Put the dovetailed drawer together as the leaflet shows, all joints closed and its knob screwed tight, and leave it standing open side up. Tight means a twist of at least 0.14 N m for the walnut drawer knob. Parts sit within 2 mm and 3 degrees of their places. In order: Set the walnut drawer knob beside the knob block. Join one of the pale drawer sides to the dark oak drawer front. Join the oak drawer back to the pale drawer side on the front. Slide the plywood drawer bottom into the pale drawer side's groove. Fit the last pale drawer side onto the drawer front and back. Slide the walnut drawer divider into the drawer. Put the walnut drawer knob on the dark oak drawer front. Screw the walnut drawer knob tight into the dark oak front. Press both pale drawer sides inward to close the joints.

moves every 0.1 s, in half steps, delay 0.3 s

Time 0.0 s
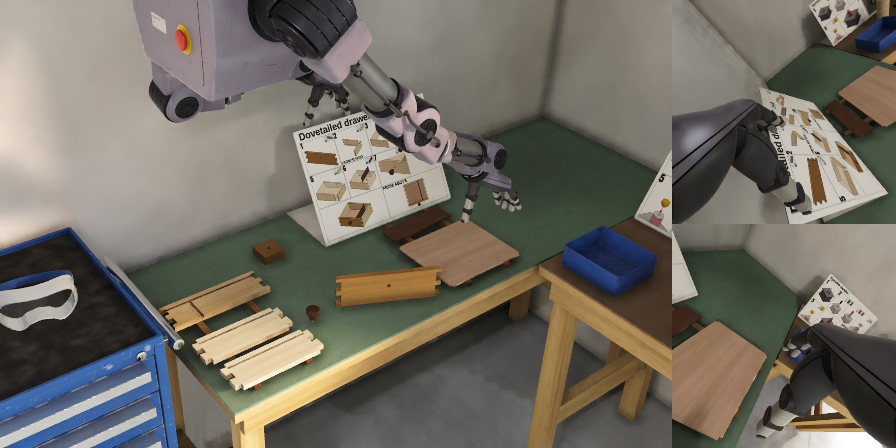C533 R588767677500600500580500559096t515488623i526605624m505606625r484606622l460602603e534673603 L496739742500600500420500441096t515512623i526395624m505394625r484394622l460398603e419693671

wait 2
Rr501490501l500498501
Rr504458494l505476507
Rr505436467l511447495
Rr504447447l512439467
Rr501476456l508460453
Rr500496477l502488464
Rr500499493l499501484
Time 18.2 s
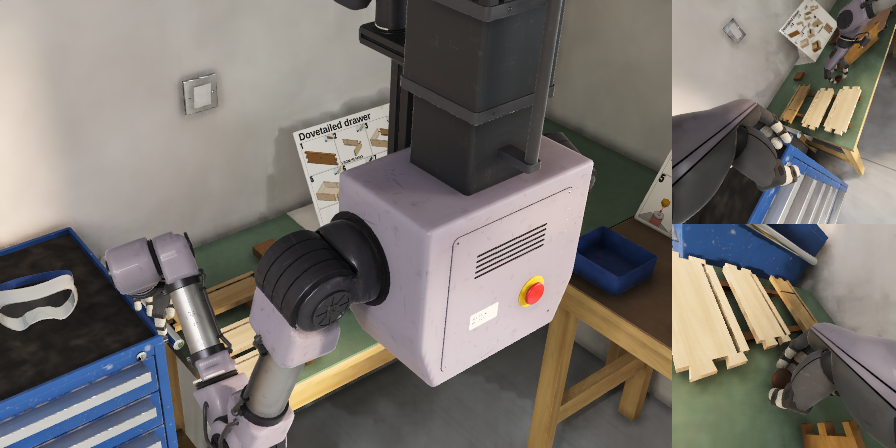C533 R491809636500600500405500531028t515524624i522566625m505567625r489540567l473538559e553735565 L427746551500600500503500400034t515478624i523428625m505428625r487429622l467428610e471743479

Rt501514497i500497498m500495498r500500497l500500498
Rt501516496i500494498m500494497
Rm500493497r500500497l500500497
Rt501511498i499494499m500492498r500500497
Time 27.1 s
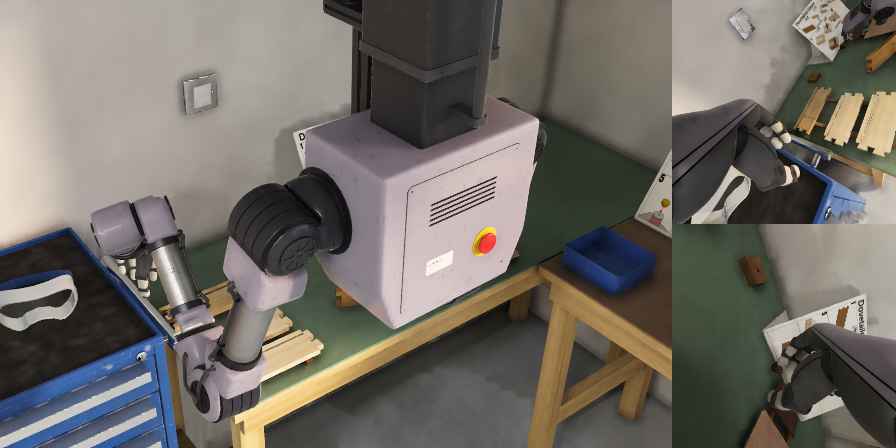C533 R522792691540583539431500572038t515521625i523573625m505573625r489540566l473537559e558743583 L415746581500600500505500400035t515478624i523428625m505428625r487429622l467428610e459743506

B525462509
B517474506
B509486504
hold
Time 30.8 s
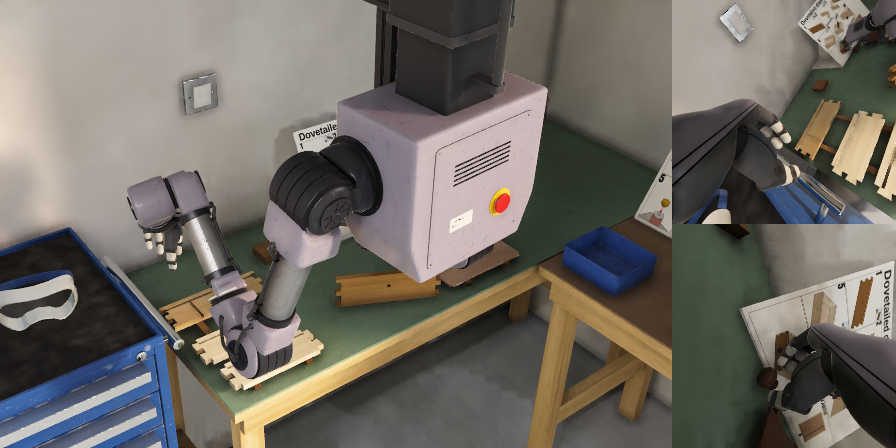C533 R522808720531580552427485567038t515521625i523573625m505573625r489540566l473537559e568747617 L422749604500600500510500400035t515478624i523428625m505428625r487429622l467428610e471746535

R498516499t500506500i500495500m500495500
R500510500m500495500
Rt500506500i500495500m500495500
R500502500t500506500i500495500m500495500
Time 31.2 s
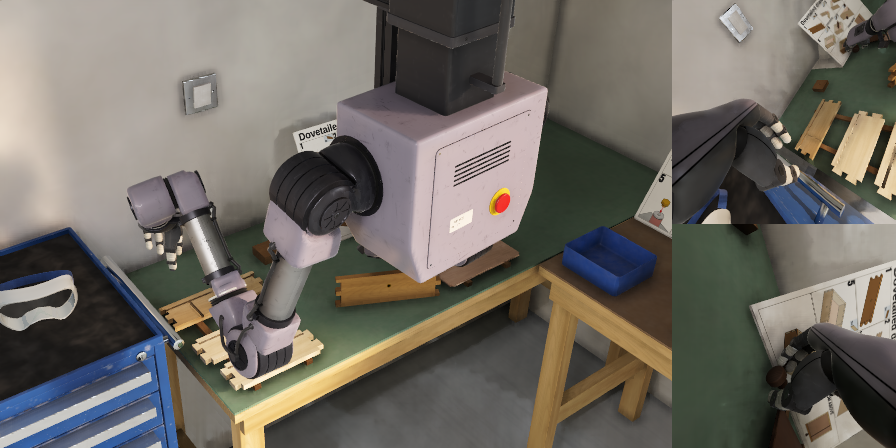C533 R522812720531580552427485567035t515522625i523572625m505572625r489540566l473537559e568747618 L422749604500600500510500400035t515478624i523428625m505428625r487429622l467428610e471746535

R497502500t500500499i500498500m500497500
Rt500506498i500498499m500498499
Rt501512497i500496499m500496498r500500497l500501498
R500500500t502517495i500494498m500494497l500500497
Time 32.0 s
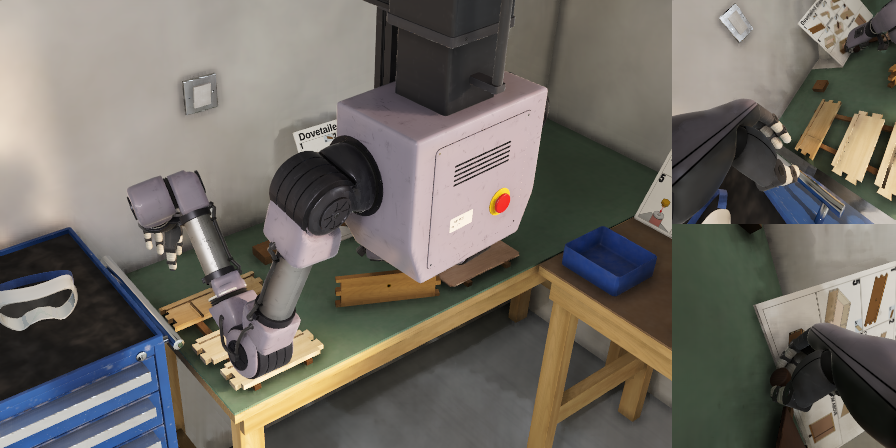C533 R522813720531580552427485567024t514528624i522567625m505567625r489540564l473538558e568746619 L422749604500600500510500400035t515478624i523428625m505428625r487429622l467428610e471746535

Rr500500497l500500498
hold
Rr500501497l500501498
R500494500
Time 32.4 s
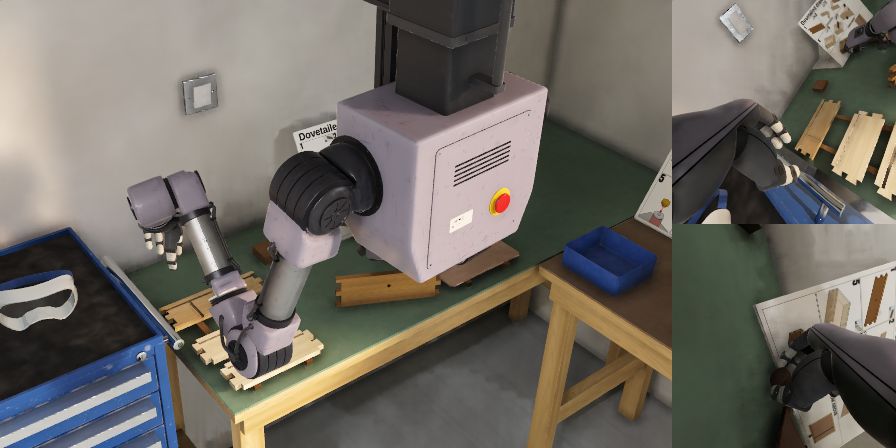C533 R522813720531580552427485567024t515528624i522567625m505566625r489540560l473537555e568746619 L422749604500600500510500400035t515478624i523428625m505428625r487429622l467428610e471746535

R501486498
R501470496t503514496r500501499l500501499
R501454493
R498434490
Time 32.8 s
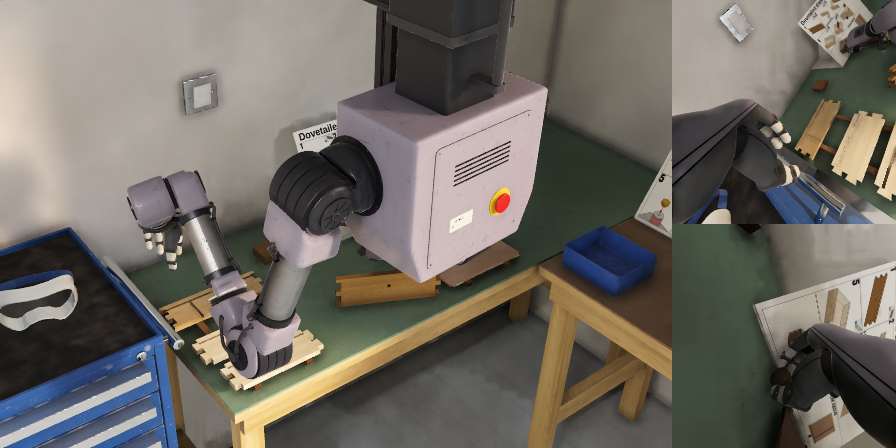C533 R522812720530580552427484567024t515528624i522567625m505566625r488541557l473538553e568746619 L422749604500600500510500400035t515478624i523428625m505428625r487429622l467428610e471746535

R496428489r500502499l500501499
R495436490
R498458493
R500478497
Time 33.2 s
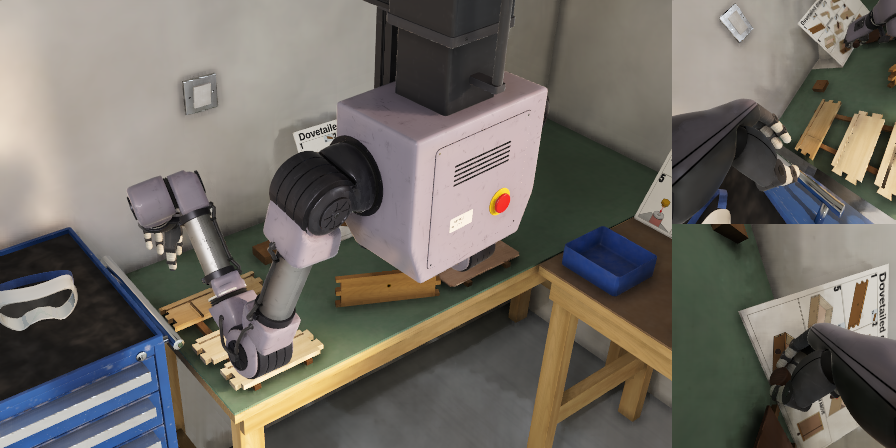C533 R522804719530580552427484567024t516528624i522567625m505566625r488541556l473539552e569748614 L422749604500600500510500400035t515478624i523428625m505428625r487429622l467428610e470746535

hold
hold
hold
R493498499498500506500
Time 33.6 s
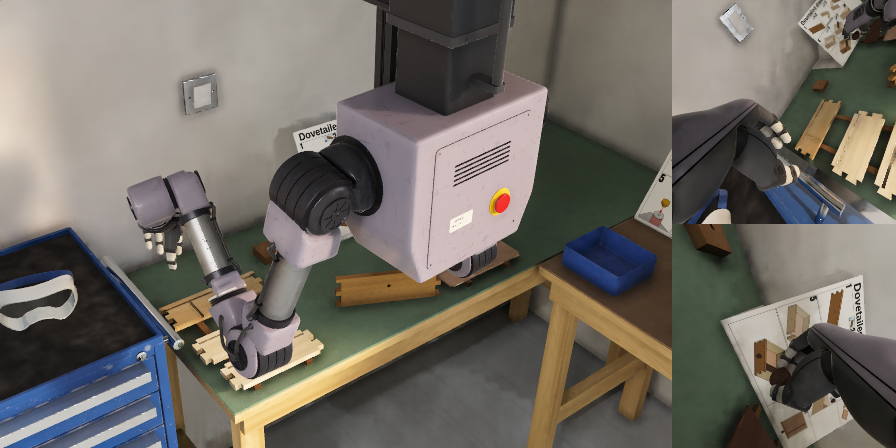C533 R522794717530580552427484567024t516528624i522567625m505566625r488543556l472540551e569748610 L422749604500600500510500400035t515478624i523428625m505428625r487429622l467428610e470746535

R484494497491502513500t501514496
R467490492480504525500
R454490489471506536500
R439492484465508546500
R432496478460510552500
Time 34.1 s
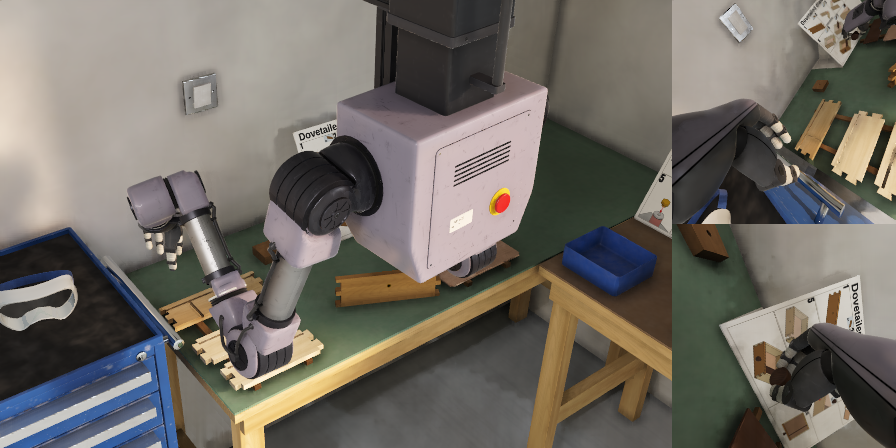C533 R520794717527583549428483568024t516528624i522567625m505566625r488543556l472540551e568748611 L422749604500600500510500400035t515478624i523428625m505428625r487429622l467428610e471746535

R426498475460510555500
R423502475460510555500
R422504477458512554500
R420506476457514555500
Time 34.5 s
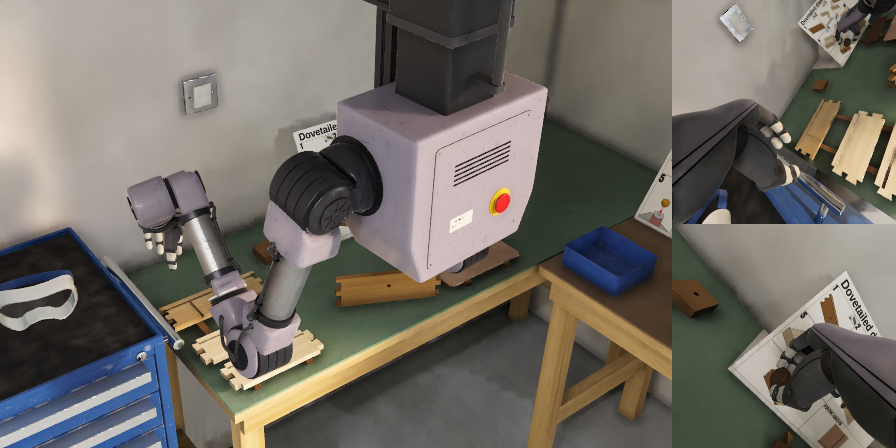C533 R505793712497597524440479577024t515528624i522567625m505566625r488543556l472540551e564747614 L422749604500600500510500400035t515478624i523428625m505428625r487429622l467428610e471746535

R421506478458516554500
R422510477458516554500
R424510481458516554500
R425516482458518554500
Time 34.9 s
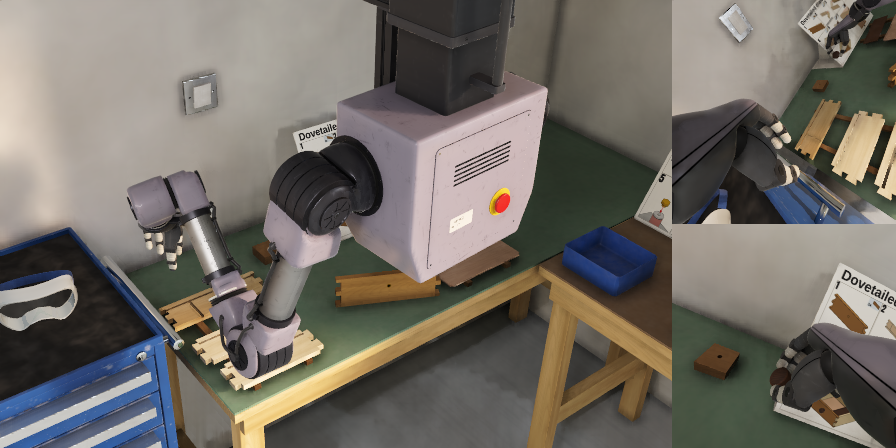C533 R488793706460592498455482588024t515528624i522567625m505566625r488543556l472540551e560745618 L422749604500600500510500400035t515478624i523428625m505428625r487429622l467428610e471746535

R431520488461518548500
R444522491467516540500
R460520494474512530500
R479516497484508518500
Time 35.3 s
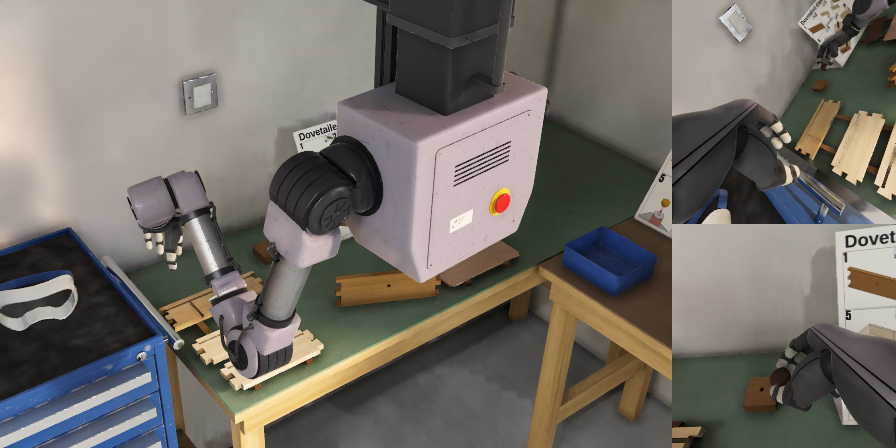C533 R472795702432571483469493595024t515528624i522567625m505566625r488543556l472540551e556743621 L422749604500600500510500400035t515478624i523428625m505428625r487429622l467428610e471746535

R490510499492504509500
hold
hold
hold
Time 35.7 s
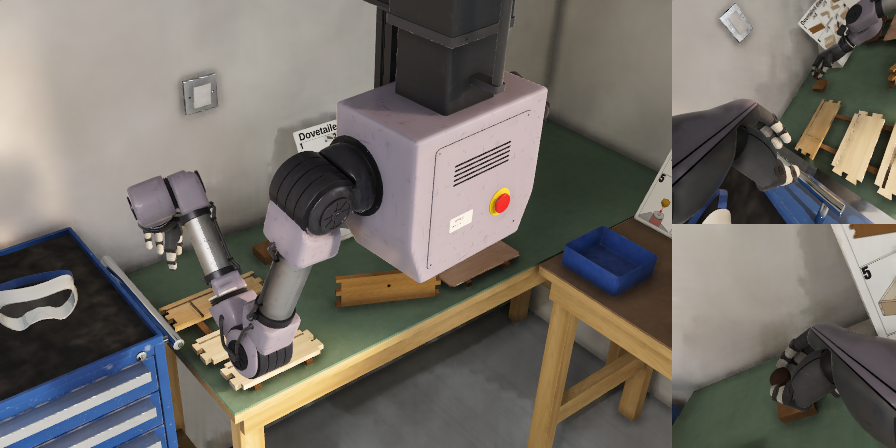C533 R463797701416550478477505597024t515528624i522567625m505566625r488543556l472540551e551740626 L422749604500600500510500400035t515478624i523428625m505428625r487429622l467428610e471746535

L498506511503502500500
R500502500 L499512526507506498500
R500506500 L499520550514510496500
R500508500 L499526568520512496500
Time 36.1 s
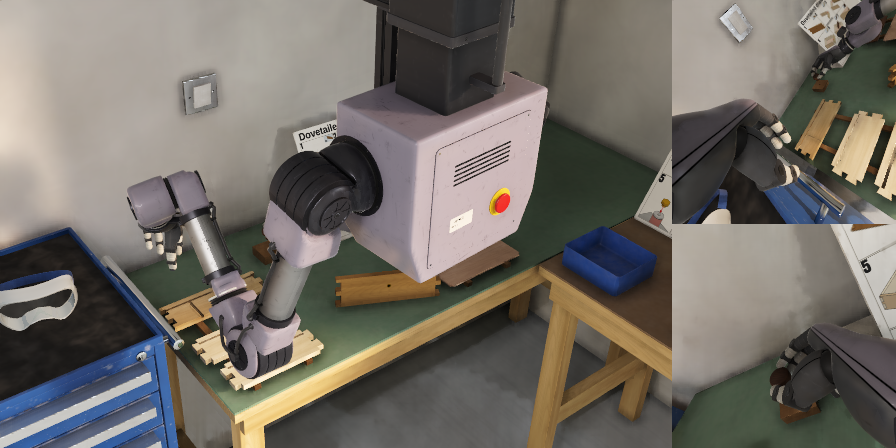C533 R462798701415549478478506597024t515528624i522567625m505566625r488543556l472540551e551740627 L422749604500600500509500400035t515478624i523428625m505428625r487429622l467428610e471746535

R502510501 L499534587525514495500
R502510501 L499538598529516494500
R500508500 L501540602532514494500
R499504502 L502538600532510494500
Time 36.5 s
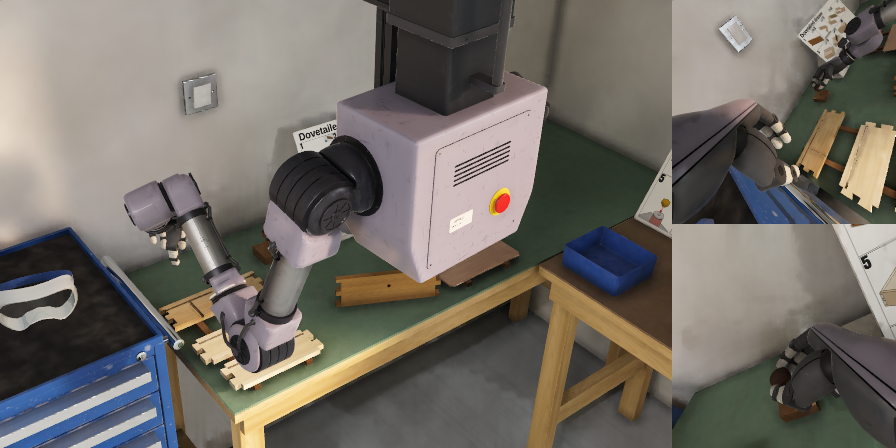C533 R462799701415549478478506597024t515528624i522567625m505566625r488543556l472540551e551739628 L422755618504599513501513401035t515478624i523428625m505428625r487429622l467428610e472746540

L507540602532506494500
L508538600532502494500
L511540600532496494500
L512544601532492494500
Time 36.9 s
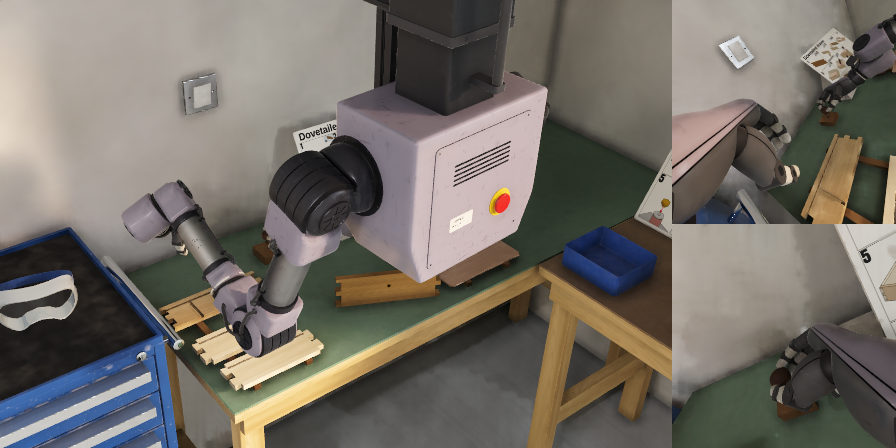C533 R462801701415549478478506597024t515528624i522567625m505566625r488543556l472540551e551739629 L423762637510595530494531405035t515478624i523428625m505428625r487429622l467428610e472744546

L515548598529488494500
L517550592527484494500
L520556587521478494500
L524566582515472495500
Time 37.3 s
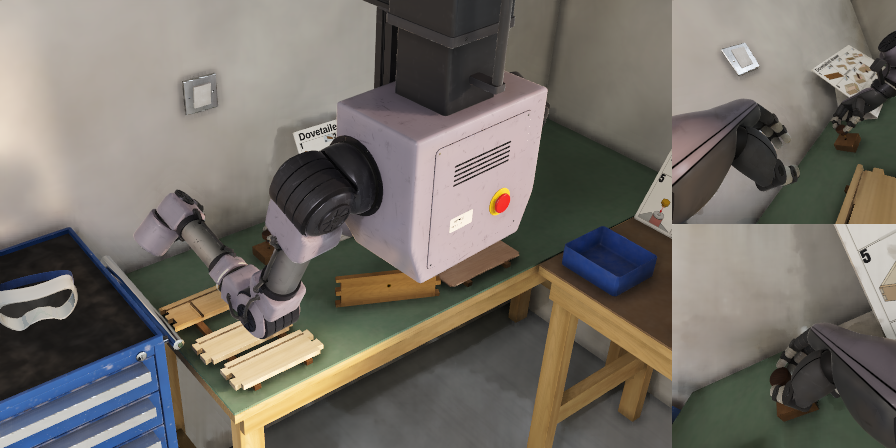C533 R462801701415549478478506597024t515528624i522567625m505566625r488543556l472540551e551739629 L426771661514584552500553415035t515478624i523428625m505428625r487429622l467428610e473741558

L529568570510472495500
L528562556505474497500
L520548538501480498500
L513534522498486499500
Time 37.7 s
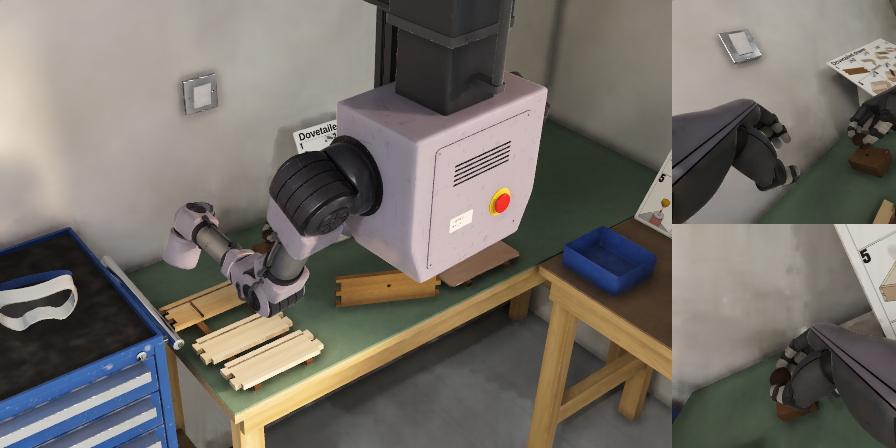C533 R462801701415549478478506597024t515528624i522567625m505566625r488543556l472540551e551739629 L430782676509577563514561422035t515478624i523428625m505428625r487429622l467428610e475737565

L506518511498492499500
L503506503
Rt500513496 L500500500
hold
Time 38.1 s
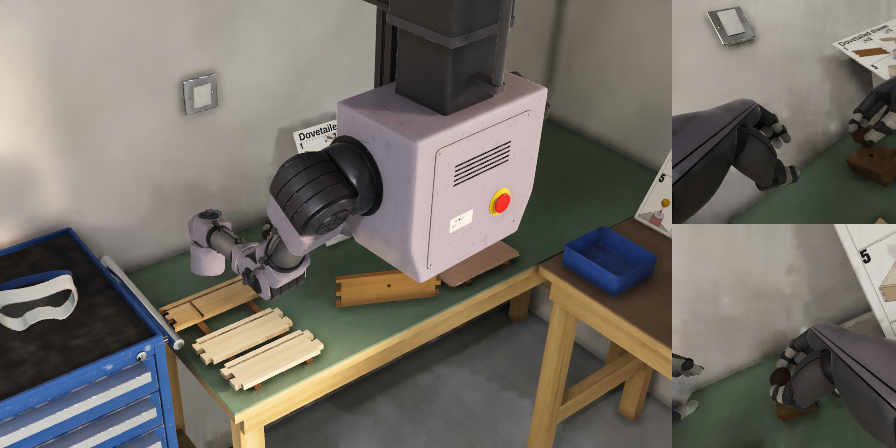C533 R462801701415549478478506597024t515528624i522567625m505566625r488543556l472540551e551739629 L433791683503577564525561425035t515478624i523428625m505428625r487429622l467428610e475733572

R500500500
R501502498503500503500
R500506497506500505500t503514497
R500510497510498506500
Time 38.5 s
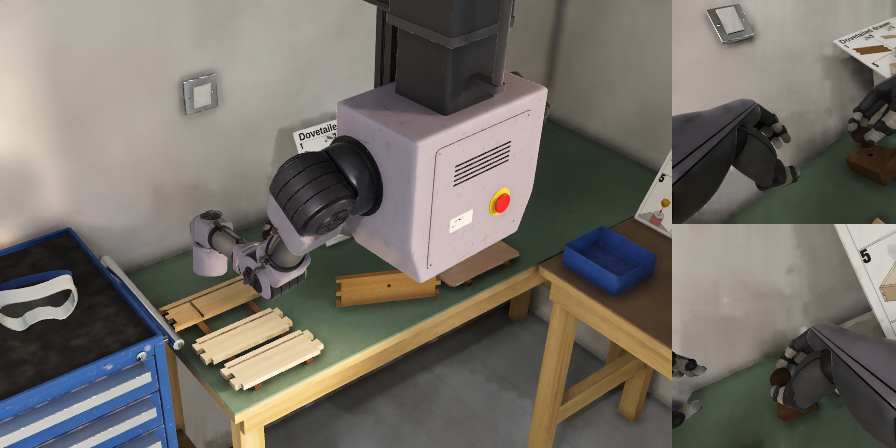C533 R462801701415549478478506597024t514528624i522567625m505566625r488543556l472540551e551739629 L434791683502577564525561425035t515478624i523428625m505428625r487429622l467428610e475733573

R498508499510498506500
R500508500509500508500
R502508501508500507500
hold
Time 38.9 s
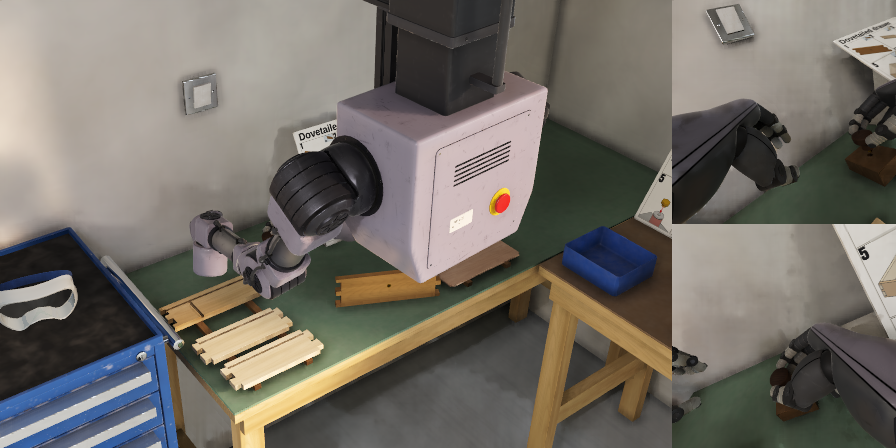C533 R462802700414547480477499597024t515528624i522567625m505566625r488543556l472540551e551738631 L434791683502577564525561425035t515478624i523428625m505428625r487429622l467428610e475733573

R499498502502500501500
hold
hold
hold
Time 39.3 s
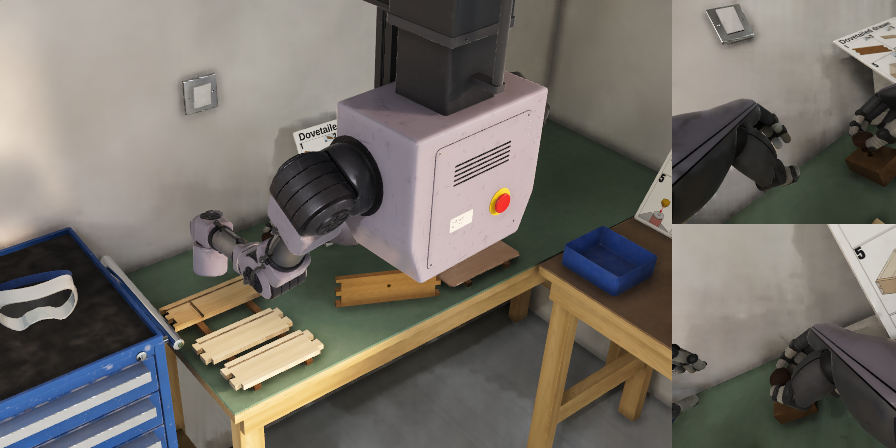C533 R462803701412545482478495597024t515528624i522567625m505566625r488543556l472540551e552737634 L434791683502577564525561425035t515478624i523428625m505428625r487429622l467428610e475733573

hold
hold
R502502501
R502504501
R503504503
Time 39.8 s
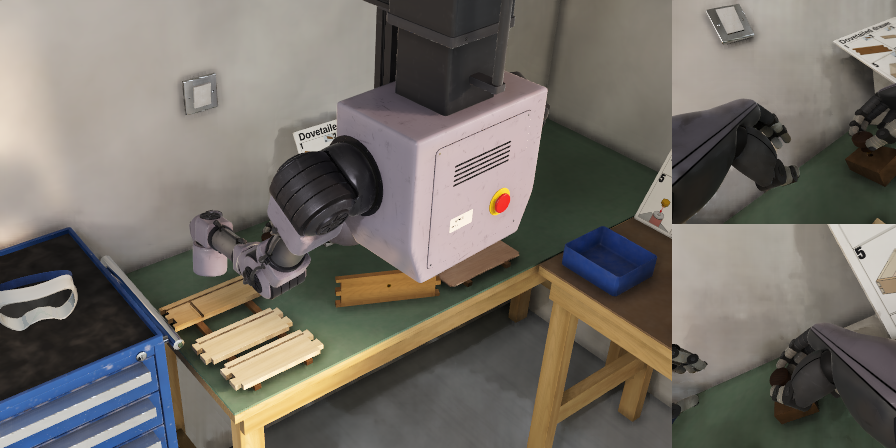C533 R462803701412545482478495597024t515528624i522567625m505566625r488543556l472540551e552737634 L433791683502577564525561425035t515478624i523428625m505428625r487429622l467428610e475733573

R502506501
R500506500
R499506502498500499500
R499508502495500496500
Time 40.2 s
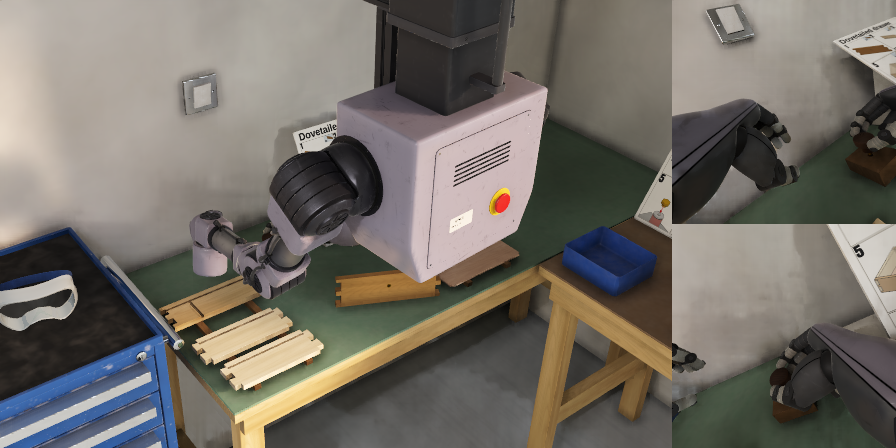C533 R462804701412545482478495597024t515528624i522567625m505566625r488543556l472540551e552736635 L433791683502577564525561425035t515478624i523428625m505428625r487429622l467428610e475733573

R499510502494500495500
R499508502494500495500
R497504503495500496500
R499502502
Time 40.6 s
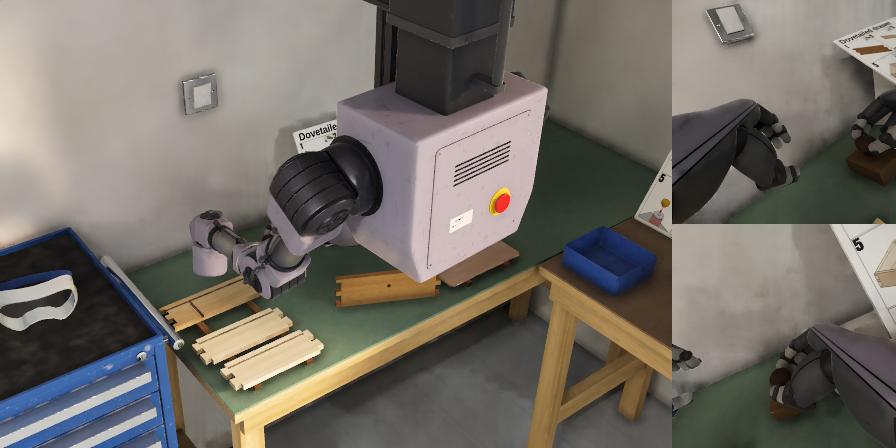C533 R462805701413546481478497597024t515528624i522567625m505566625r488543556l472540551e551735637 L433791683502577564525561425035t515478624i523428625m505428625r487429622l467428610e475733573

hold
hold
hold
hold
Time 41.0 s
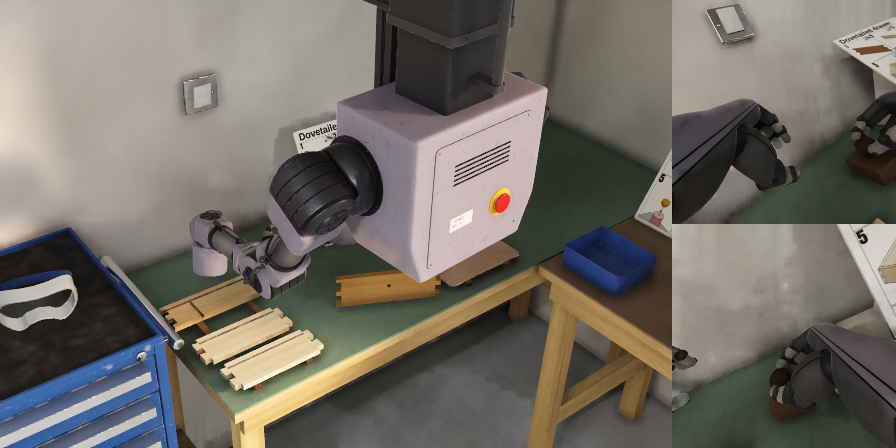C533 R462806701414547480478500597024t515528624i522567625m505566625r488543556l472540551e549734638 L433791683502577564525561425035t515478624i523428625m505428625r487429622l467428610e475733573

hold
R500502497
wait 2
R500500500
R501500498
hold
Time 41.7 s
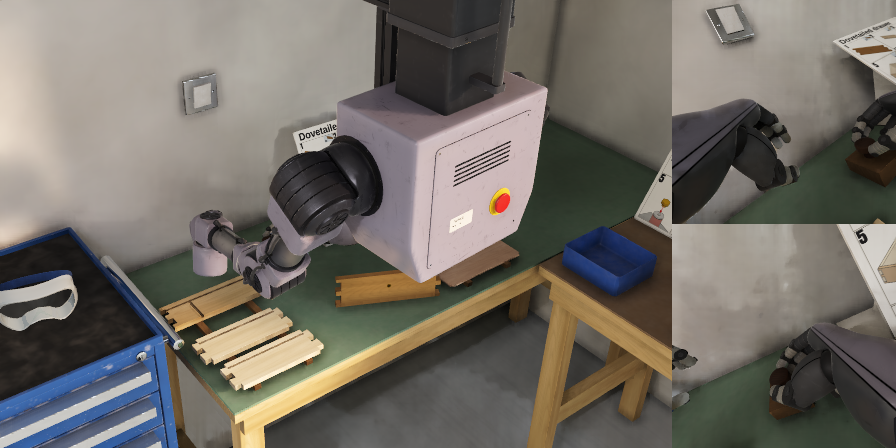C533 R462806701414547480478500597024t515528624i522567625m505566625r488543556l472540551e549734638 L433791683502577564525561425035t515478624i523428625m505428625r487429622l467428610e475733573

hold
hold
hold
R498500499t501511497i500494498m500496498 L495490493500504500500
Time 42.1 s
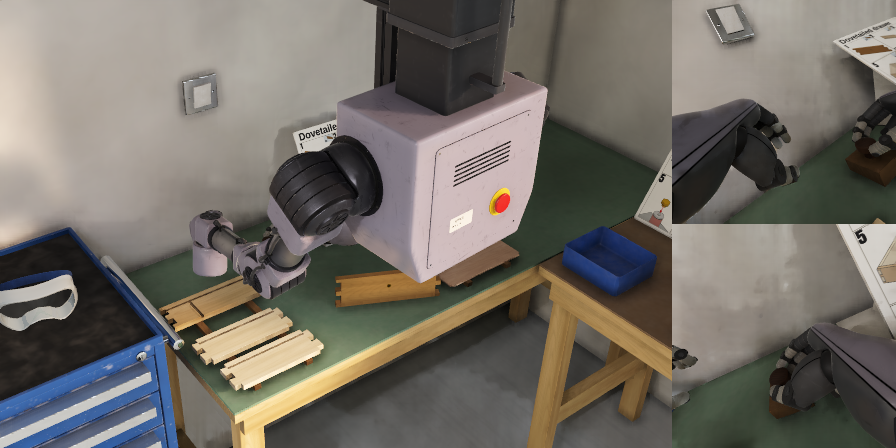C533 R462806701414547480478500597024t515528624i522567625m505566625r488543556l472540551e549734637 L433791683502577564525561425035t515478624i523428625m505428625r487429622l467428610e475733573

Rt500504499i500498499m500498499 L491478486502508501500
Rt500499500i500501500m500501500 L481460470500516503500
L477446453499522504500
Rt500499500i500501500m500501500 L473436437493526505500
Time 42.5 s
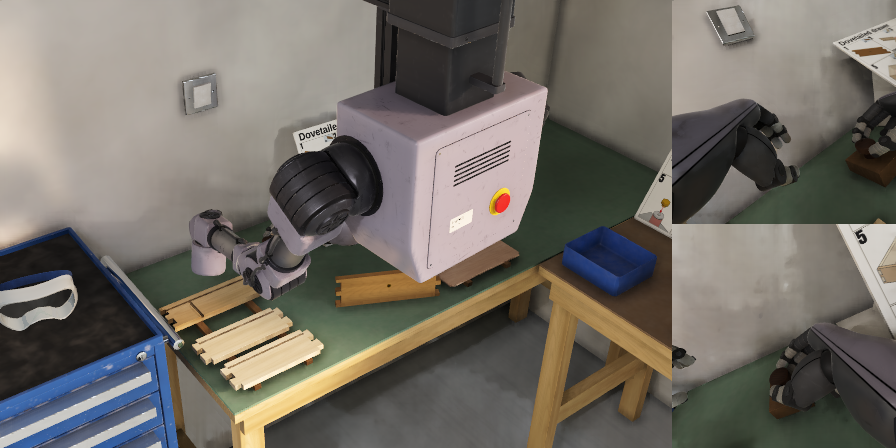C533 R462806701414547480478500597024t515528624i522567625m505566625r488543556l472540551e549734637 L433789683503577564524562425035t515478624i523428625m505428625r487429622l467428610e475733572

Ri500501500m500501500 L474436424488526505500
Rt500497500i500503500m500503500 L476438415483524507500
R500498500t500492500i501507500m500507500r500499503l500499502 L480444408478520507500
R503494500t500490500i501510500m500510500r500497506l500499504 L485452405473514506500
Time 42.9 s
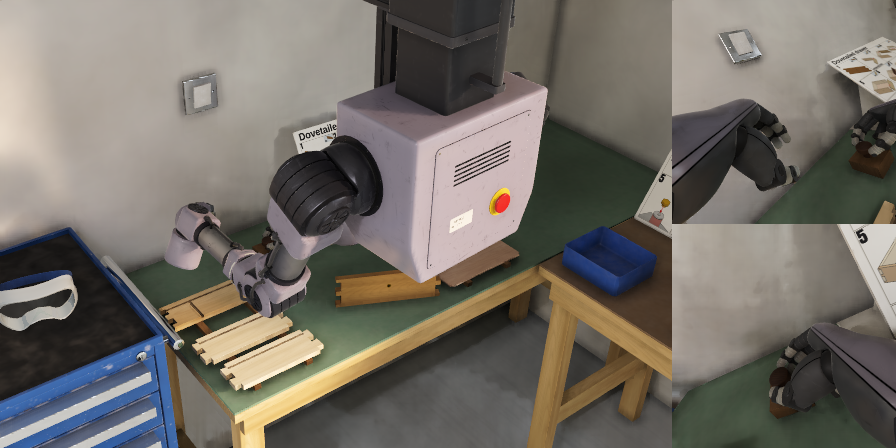C533 R462806701414547480478500597027t515526625i522569625m505567625r488543556l472540551e549734637 L429778673510579561510560421035t515478624i523428625m505428625r487429622l467428610e475737565

R507488501t500491500i501509500m500509500r500497506l500499504 L488454402471510506500
R511474502i500505500m500506500r500498506l500499505 L489460403469506505500
R516458503i500501500r500500505l500499504 L489460400469502505500
R519446503504498498500l500499504 L492462400468496506500
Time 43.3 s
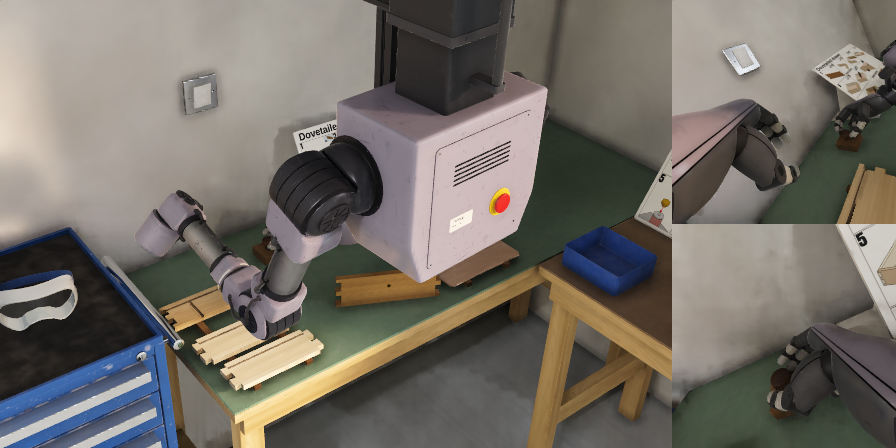C533 R462805701414547480478500597043t515518625i523577625m505575625r488541560l473539554e550735636 L425768653512588546497547412035t515478624i523428625m505428625r487429622l467428610e474742555

R520442502508494491500t500499500m500501500r500500502 L496462398468494506500
R518452500514488481500t500496500i500504500m500504500 L499460398468490506500
R515470498521480470500t500492500i501507500m500507500 L498460400468486506500
R517490496527474463500t500490500i501510500m500510500 L499462406471484506500
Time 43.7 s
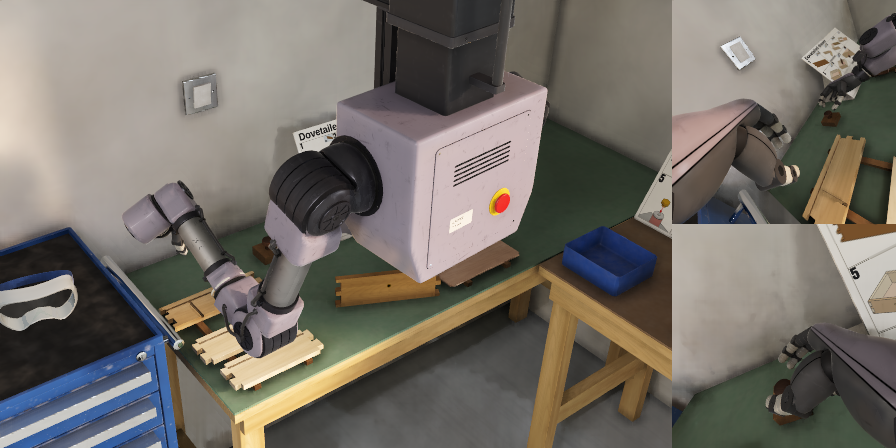C533 R466797701415548480476499597050t515514625i523579625m505579625r489540565l473538559e554741627 L422760632507596526496527404035t515478624i523428625m505428625r487429622l467428610e472744546

R520500499531472455500t500489500i501511500m500511500 L502468419475486505500
R526504501532474451500t500489500i501511500m500512500 L503476442482490503500
R529500507532474448500t500490500i501510500m500510500 L500484460489492501500
R539498513529476446500 L500494482494496500500
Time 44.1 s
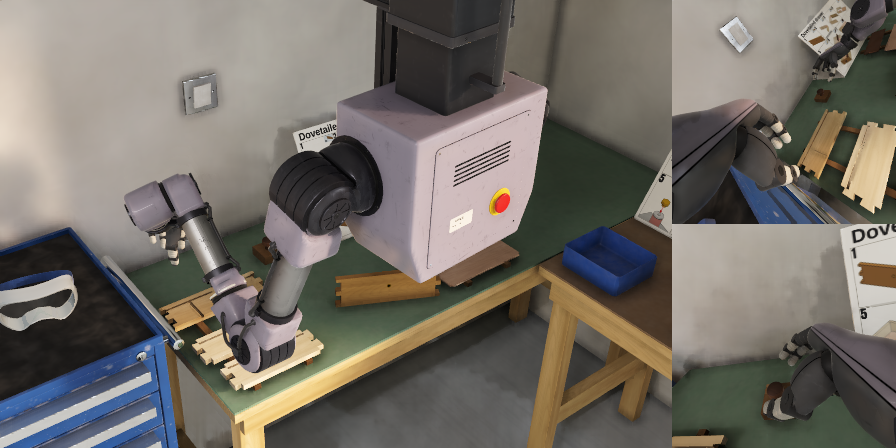C533 R470792701431569478461491592067t515506625i524588625m505588625r489540566l473538559e556743623 L422752612501600507505507400035t515478624i523428625m505428625r487429622l467428610e471746538

R546492517529478443500
R551488518527482444500
R548486518524486452500
R538488514517490462500
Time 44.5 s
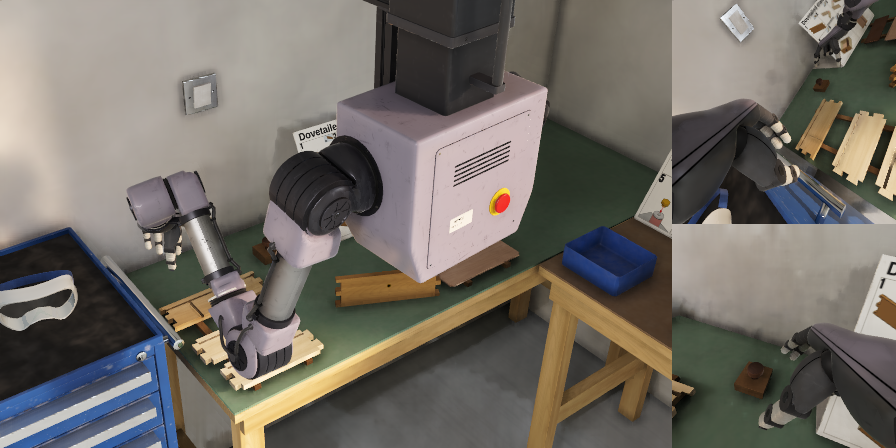C533 R478793703465593486442491581090t515495625i525599625m505599625r489540566l473538559e554742623 L422749604500600500510500400035t515478624i523428625m505428625r487429622l467428610e470746534

R526492510511494475500
R512496505505496488500
hold
hold
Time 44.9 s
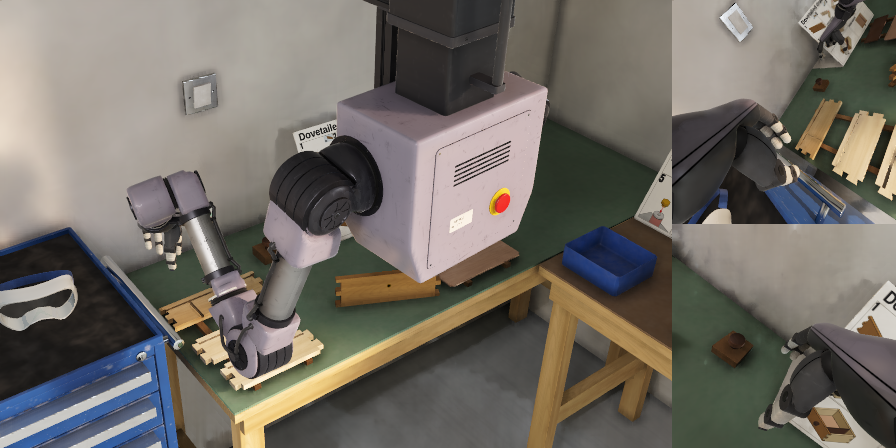C533 R489791706496600498434499575090t515494625i525599625m505599625r489540566l473538559e551741622 L422749604500600500510500400035t515478624i523428625m505428625r487429622l467428610e470746535

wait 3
B498504499
B495512498
B492522497
B489531496
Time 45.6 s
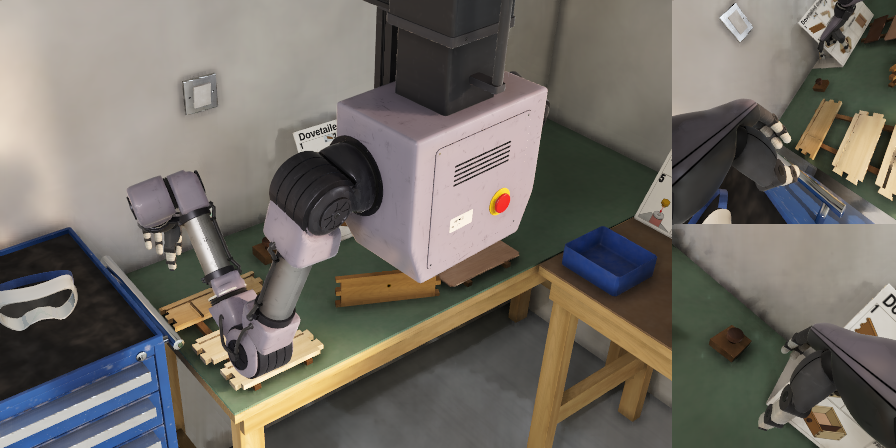C533 R490790707499600499433500574090t515494625i525599625m505599625r489540566l473538559e550741622 L422749604500600500510500400035t515478624i523428625m505428625r487429622l467428610e470746535

B486539495
B482547494
B480553493
B479558492
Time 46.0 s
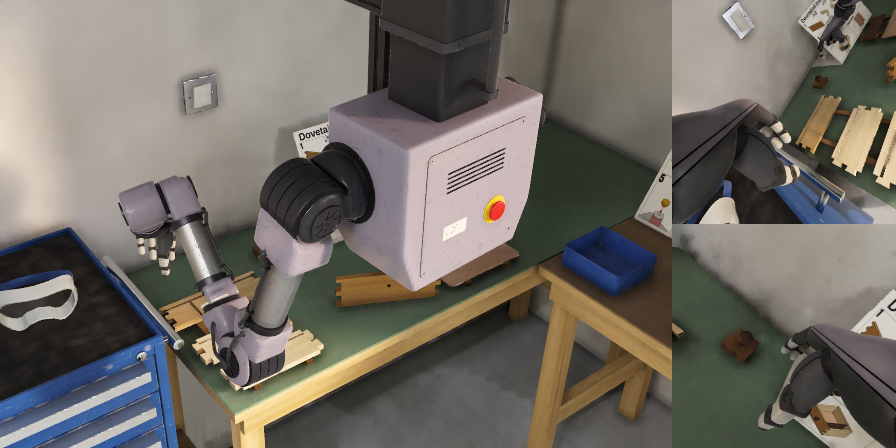C533 R487791700499600499433500574090t515494625i525599625m505599625r489540566l473538559e547741615 L418749598500600500509500400035t515478624i523428625m505428625r487429622l467428610e467746529

B477564491
B475567491
B475568491
B475569491
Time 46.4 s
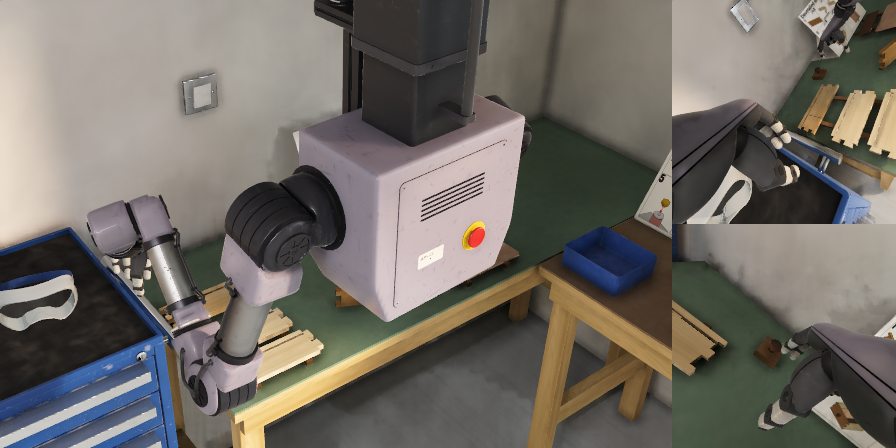C533 R479790682499600500435500576090t515494625i525599625m505599625r489540566l473538559e537741596 L409750582500600500507500400035t515478624i523428625m505428625r487429622l467428610e455746511

B475568491
B475568491
B476564491
B478561492
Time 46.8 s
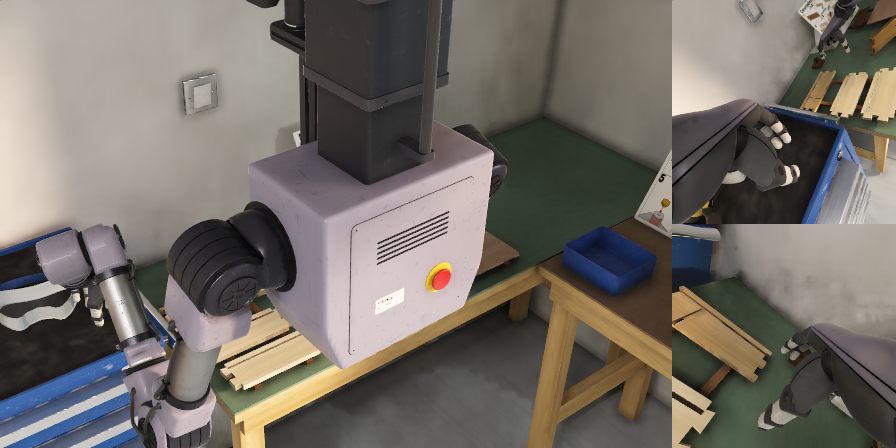C533 R466790655499600499437500578090t515494625i525599625m505599625r489540566l473538559e520741563 L393749556500600500504500400035t515478624i523428625m505428625r487429622l467428610e435746481

B480555493
B482548494
B485540494
B488533495
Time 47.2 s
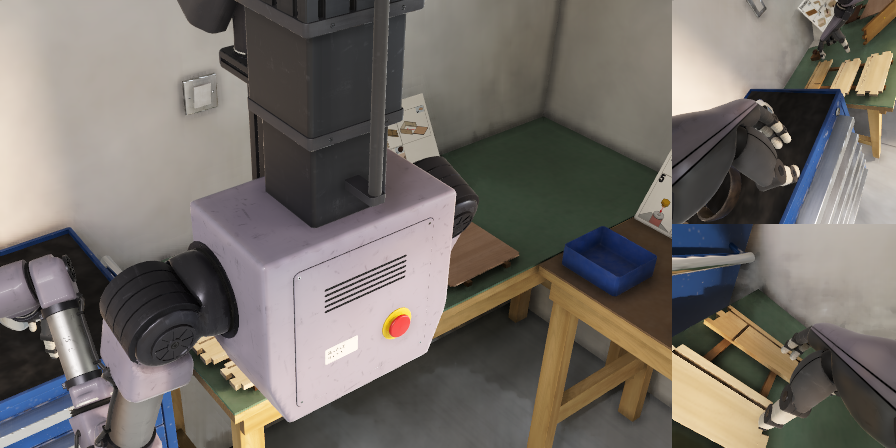C533 R455791632499600499439500579090t515494625i525599625m505599625r489540566l473538559e507741541 L379749536500600500502500400035t515478624i523428625m505428625r487429622l467428610e420746461

B491523497
B494514498
B498506499
hold
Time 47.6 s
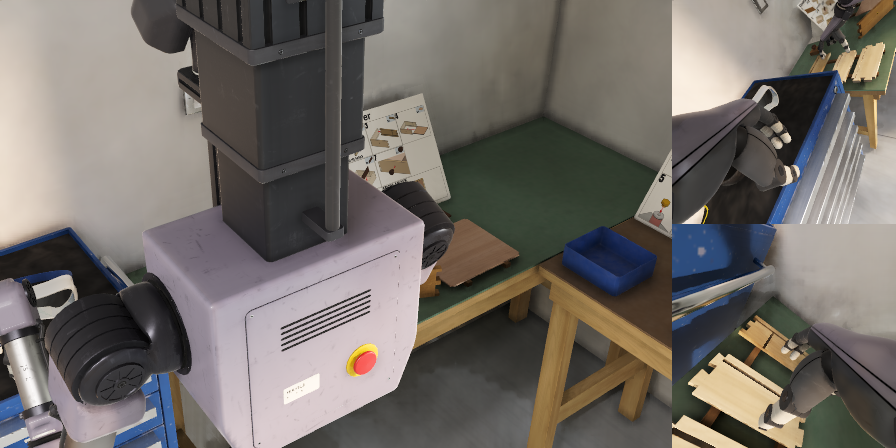C533 R448791620499600499440500580090t515494625i525599625m505599625r489540566l473538559e501741530 L371749524500600500500500400035t515478624i523428625m505428625r487429622l467428610e413746451

hold
hold
hold
hold
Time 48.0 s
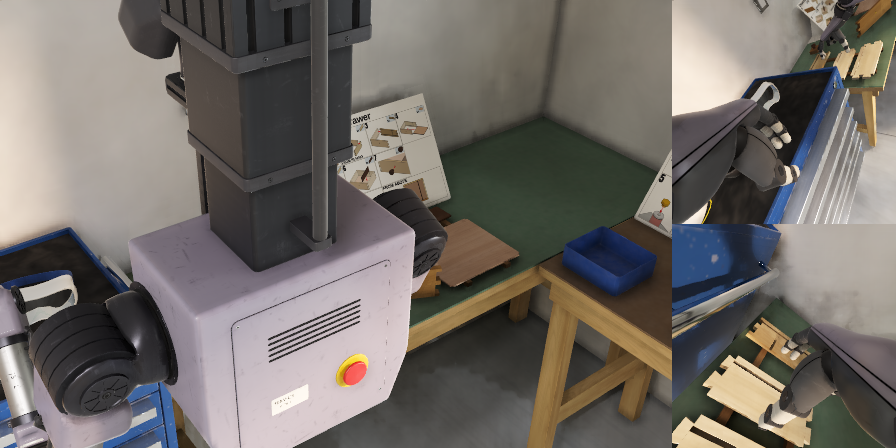C533 R447790617499600500440500580090t515494625i525599625m505599625r489540566l473538559e499741527 L369749522500600500500500400035t515478624i523428625m505428625r487429622l467428610e411746448

hold
hold
Rt500499500i500501500r500500502
Rt500497499i500503500m500502500r500499516l501498507
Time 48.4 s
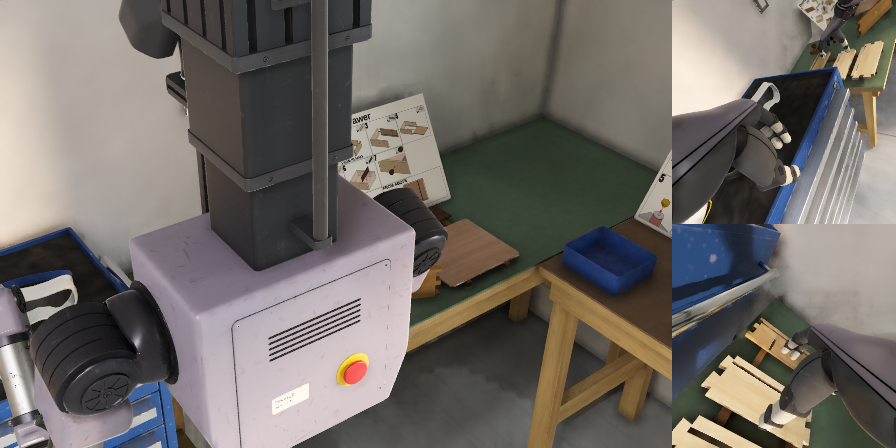C533 R447790617499600500440500580090t515494625i525599625m505599625r489540566l473538559e499741527 L369749522500600500500500400035t515478624i523428625m505428625r487429622l467428610e411746448

Rt500495499i500505500m500505500r500514542l500502529
Rt500494498i500505499m500506500r497543553l495528547
Rt500496499m500505500r496559539l488560538
Rr496553515l487562515
Rr498526501
